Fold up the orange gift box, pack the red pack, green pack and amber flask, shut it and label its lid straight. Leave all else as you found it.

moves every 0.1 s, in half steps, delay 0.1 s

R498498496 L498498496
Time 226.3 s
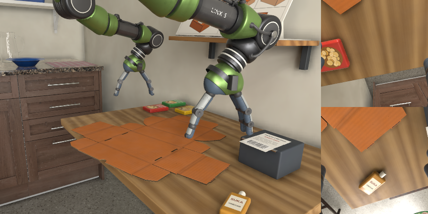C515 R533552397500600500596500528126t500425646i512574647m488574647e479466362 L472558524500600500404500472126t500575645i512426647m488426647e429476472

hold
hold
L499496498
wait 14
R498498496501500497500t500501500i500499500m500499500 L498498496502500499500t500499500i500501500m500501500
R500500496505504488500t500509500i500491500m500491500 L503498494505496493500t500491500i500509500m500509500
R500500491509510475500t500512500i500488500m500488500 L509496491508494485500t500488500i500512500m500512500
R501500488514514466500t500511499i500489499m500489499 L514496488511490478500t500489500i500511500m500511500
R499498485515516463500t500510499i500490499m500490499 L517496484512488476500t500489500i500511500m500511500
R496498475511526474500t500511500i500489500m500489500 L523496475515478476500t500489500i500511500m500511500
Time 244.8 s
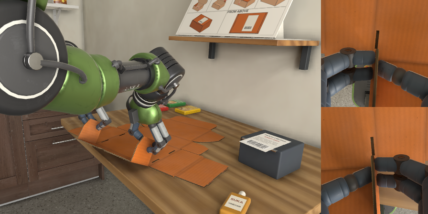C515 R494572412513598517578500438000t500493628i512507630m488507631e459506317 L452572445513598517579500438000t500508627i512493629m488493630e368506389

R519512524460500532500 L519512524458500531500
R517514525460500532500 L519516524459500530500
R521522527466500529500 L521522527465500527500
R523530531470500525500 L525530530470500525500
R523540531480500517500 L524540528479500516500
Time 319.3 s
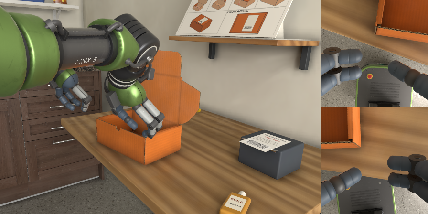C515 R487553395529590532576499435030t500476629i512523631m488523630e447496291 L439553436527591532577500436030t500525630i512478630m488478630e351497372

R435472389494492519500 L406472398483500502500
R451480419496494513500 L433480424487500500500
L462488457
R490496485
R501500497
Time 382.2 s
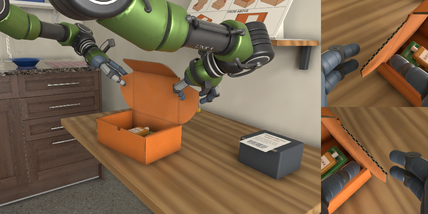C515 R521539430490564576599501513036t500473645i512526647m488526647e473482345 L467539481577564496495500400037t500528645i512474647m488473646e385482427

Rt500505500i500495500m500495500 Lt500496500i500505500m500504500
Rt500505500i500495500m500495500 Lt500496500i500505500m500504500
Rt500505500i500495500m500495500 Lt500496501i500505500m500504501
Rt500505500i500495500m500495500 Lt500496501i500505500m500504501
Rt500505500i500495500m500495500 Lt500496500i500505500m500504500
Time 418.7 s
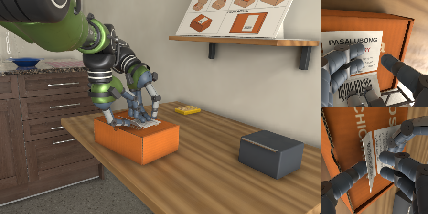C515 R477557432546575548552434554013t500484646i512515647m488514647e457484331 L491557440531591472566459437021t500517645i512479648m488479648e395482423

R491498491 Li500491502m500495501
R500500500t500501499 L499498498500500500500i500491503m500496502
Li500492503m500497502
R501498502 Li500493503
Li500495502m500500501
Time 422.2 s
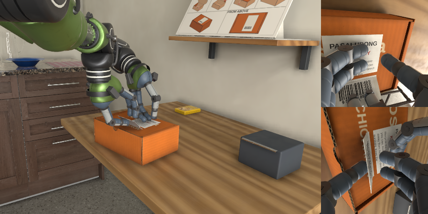C515 R477556431546575548552434554013t500484645i512515647m488514647e457484330 L491557440531591472566459437016t500517645i512483647m488484647e395482423

L499504498
L499510498
L499514498
R498498496t500501500 L497514499
R495498496 L497512499
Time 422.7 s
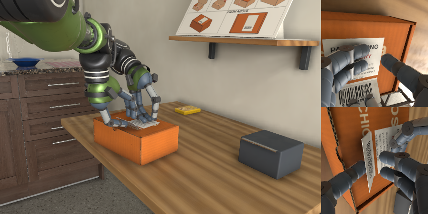C515 R476556430546575548552434554015t500483646i512515647m488514647e457484329 L491558440531591472566459437015t500517645i512486646m488485646e396481423

R494496492t500501499 Lm500498501
R490496489t500502499 Li500496502
R489496488 Li500495502m500496502
R488494486 Li500494503m500495502
R485494485t500502498 Li500492503m500494502
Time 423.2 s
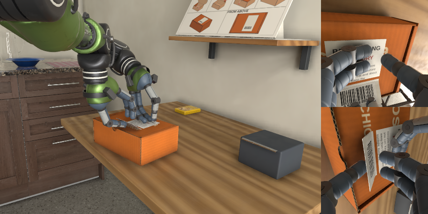C515 R475556429547575548552433554014t500483646i512515647m488514647e457484328 L491559441530591472566459437012t500517645i512488645m488488645e396481423

R485494485 Lm500493503
R485494485 Li500490504m500492503
R489496488 Li500489504m500491503
Lm500490503
Rt500501500 Li500488504m500490503
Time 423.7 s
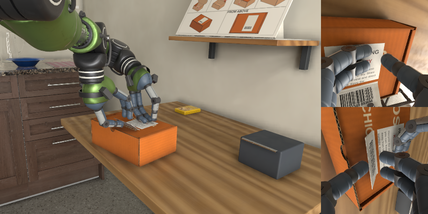C515 R473556427546575548552433554013t500485645i512515647m488514647e457484326 L491559440531591472566459437013t500517645i512488645m488487645e396481423

Rt500499501 Li500487504m500489503
Li500487504
Li500487504m500489504
Li500486504m500489504
Lm500488504
R490488481t500492500i500509500m500509500 Li500485504
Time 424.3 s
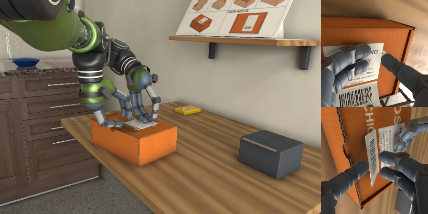C515 R473556427546575548552434554014t500484645i512515647m488514647e457484326 L491558440531591472566459437014t500517645i512487646m488486646e396481423

R475472448t500485500i500516500m500516500 Li500485504m500488504
R475458414t500486500 L490502494i500484504m500487504
R494452393 L476484485
R522454382 L463474472499500503500i500484504
R545456379 L450470461m500489502
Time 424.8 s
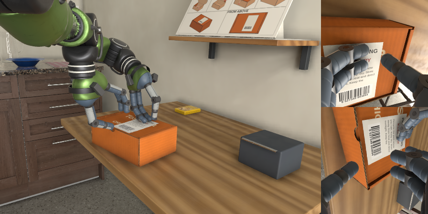C515 R470551417546575548552434554043t500469646i512529647m488529647e458482315 L491558440531591472566459437017t500517645i512483647m488483647e395482423

R558458377 L446474454i500493502m500495501
R565458378 L445482447i500506499m500507498
R555466397 L449496450i500512497m500510497
R536478431 L457512457i500512497m500509497
L468526469
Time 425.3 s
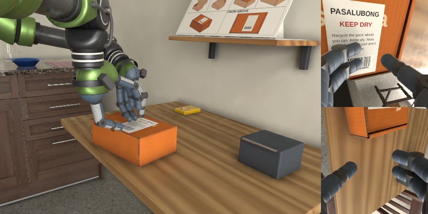C515 R481543394546575548552434554045t500468646i512531647m488530647e450474293 L481554431530591472566459437022t500517645i512477649m488479648e383484415

R506496490 L481540481
L491538491m500501500
L495528496m500501500
hold
hold
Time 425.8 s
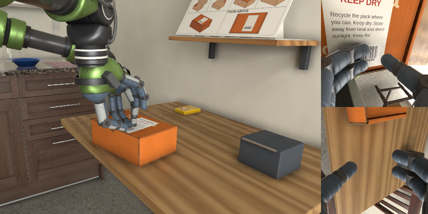C515 R483541390546575548552434554045t500468646i512531647m488530647e446472290 L477559428530591472566459437015t500517645i512486646m488485646e380484413

Li500496501
Lm500497502
Li500495502m500496502
Li500494502
Li500494503m500495502
R502500499 Li500493503
L498508496m500494502
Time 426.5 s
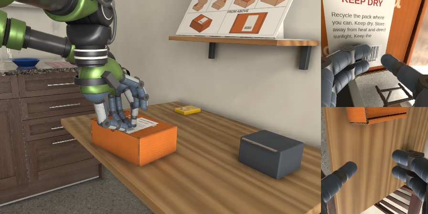C515 R483541390546575548552434554045t500468646i512531647m488530647e446472290 L477559428530591472566459437014t500517645i512487645m488486646e380484413

Li500492503
Lm500494503
Li500491504m500493503
hold
Li500491504m500493503
L496504497t500504500i500486503m500488502
L486470503501502502500t500512500i500475502m500478501
L472436512504502500500t500514500i500470501m500473501
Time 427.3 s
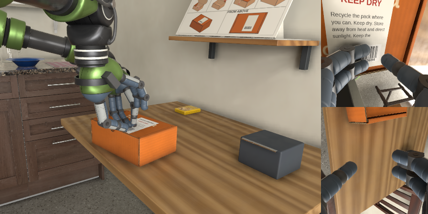C515 R483541390546575548552434554045t500468646i512531647m488530647e446472291 L477559427530591472566459437016t500518645i512486646m488485646e380484413

L444420531512500496500t500510500i500472500m500475500
L422424550519498490500i500492499m500495499
L398440564526498489500i500507499m500506499
L389454572531498486500i500511500m500510500
L384460576533498485500i500509500
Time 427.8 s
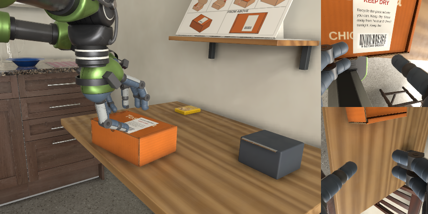C515 R483541390546575548552434554045t500468646i512531647m488530647e446472291 L467547434533592480565462434053t500531646i512460647m488463647e370484406

L383464579536498486500
L383464579536498486500
L389466576534498487500
L416474555525498492500
hold
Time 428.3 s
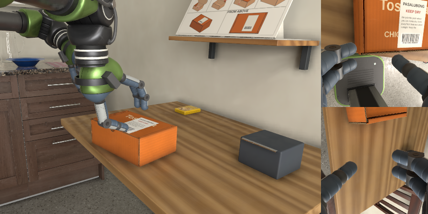C515 R483541390546575548552434554045t500468646i512531647m488530647e446472290 L445539449543590501562471428045t500531646i512469647m488469647e363481391

L480494513
hold
hold
L498500501502500499500
hold
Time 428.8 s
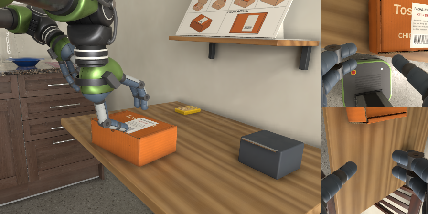C515 R483541390546575548552434554045t500468646i512531647m488530647e446472291 L439538454545589506562474426045t500531646i512469647m488469647e364481387

hold
hold
L500500500
hold
hold
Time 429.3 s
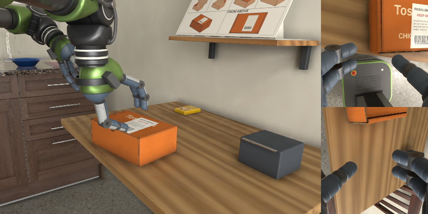C515 R483541390546575548552434554045t500468646i512531647m488530647e446472291 L439538454545589507562474426045t500531646i512469647m488469647e364480387

hold
hold
hold
hold
hold
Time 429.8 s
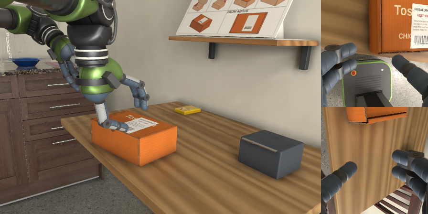C515 R483541390546575548552434554045t500468646i512531647m488530647e446472291 L439538454545589507562474426045t500531646i512469647m488469647e364481387

done
